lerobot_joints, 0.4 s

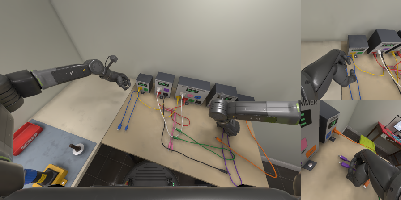R joints 91 60 -127 115 -119 95 -2, 333 -410 807, 11 -8 -99, -38 -92 3, 0, tips 18 37 106, 20 52 108, 7 43 71, -10 40 62, -22 40 56. L joints 89 43 -103 82 -69 42 -142, 545 128 912, -35 -57 -74, -93 13 34, 9, tips 18 -30 107, 18 -64 108, 7 -44 75, -10 -40 66, -21 -39 59. Torso joints 300. Base. Head 0 50. Camera 87 -1 1384, 61 0 -79, 0 -100 0
{"right_j1.pos": 91.5, "right_j2.pos": 60.4, "right_j3.pos": -126.8, "right_j4.pos": 115.3, "right_j5.pos": -119.1, "right_j6.pos": 95.1, "right_j7.pos": -1.9, "right_grip.pos": 0, "right_thumb_x.pos": 17.7, "right_thumb_y.pos": 36.7, "right_thumb_z.pos": 106.1, "right_index_x.pos": 19.5, "right_index_y.pos": 52.1, "right_index_z.pos": 108.0, "right_middle_x.pos": 6.6, "right_middle_y.pos": 43.3, "right_middle_z.pos": 70.6, "right_ring_x.pos": -9.9, "right_ring_y.pos": 40.3, "right_ring_z.pos": 62.1, "right_little_x.pos": -21.7, "right_little_y.pos": 39.6, "right_little_z.pos": 56.3, "left_j1.pos": 89.4, "left_j2.pos": 43.0, "left_j3.pos": -103.2, "left_j4.pos": 81.6, "left_j5.pos": -68.8, "left_j6.pos": 42.0, "left_j7.pos": -141.8, "left_grip.pos": 9, "left_thumb_x.pos": 17.6, "left_thumb_y.pos": -29.9, "left_thumb_z.pos": 106.7, "left_index_x.pos": 17.6, "left_index_y.pos": -63.7, "left_index_z.pos": 107.7, "left_middle_x.pos": 6.7, "left_middle_y.pos": -43.6, "left_middle_z.pos": 74.5, "left_ring_x.pos": -9.7, "left_ring_y.pos": -40.2, "left_ring_z.pos": 65.8, "left_little_x.pos": -21.4, "left_little_y.pos": -38.8, "left_little_z.pos": 59.4, "t1.pos": 299.7, "forward.pos": 0.0, "left.pos": 0.0, "turn_left.pos": 0.0, "pan.pos": 0.1, "tilt.pos": 50.0}

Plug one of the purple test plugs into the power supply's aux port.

{"right_j1.pos": 93.9, "right_j2.pos": 61.9, "right_j3.pos": -125.8, "right_j4.pos": 117.2, "right_j5.pos": -117.8, "right_j6.pos": 97.6, "right_j7.pos": -3.1, "right_grip.pos": 0, "right_thumb_x.pos": 18.3, "right_thumb_y.pos": 40.6, "right_thumb_z.pos": 104.3, "right_index_x.pos": 20.0, "right_index_y.pos": 48.2, "right_index_z.pos": 105.7, "right_middle_x.pos": 6.6, "right_middle_y.pos": 43.3, "right_middle_z.pos": 71.1, "right_ring_x.pos": -10.0, "right_ring_y.pos": 40.4, "right_ring_z.pos": 61.9, "right_little_x.pos": -21.2, "right_little_y.pos": 39.6, "right_little_z.pos": 57.1, "left_j1.pos": 89.4, "left_j2.pos": 43.0, "left_j3.pos": -103.2, "left_j4.pos": 81.5, "left_j5.pos": -68.8, "left_j6.pos": 42.0, "left_j7.pos": -141.9, "left_grip.pos": 9, "left_thumb_x.pos": 17.6, "left_thumb_y.pos": -29.8, "left_thumb_z.pos": 106.8, "left_index_x.pos": 17.9, "left_index_y.pos": -63.5, "left_index_z.pos": 108.2, "left_middle_x.pos": 6.6, "left_middle_y.pos": -43.7, "left_middle_z.pos": 74.7, "left_ring_x.pos": -9.7, "left_ring_y.pos": -40.1, "left_ring_z.pos": 65.8, "left_little_x.pos": -20.8, "left_little_y.pos": -39.5, "left_little_z.pos": 58.7, "t1.pos": 299.8, "forward.pos": 0.2, "left.pos": 0.0, "turn_left.pos": 0.0, "pan.pos": 0.1, "tilt.pos": 50.0}
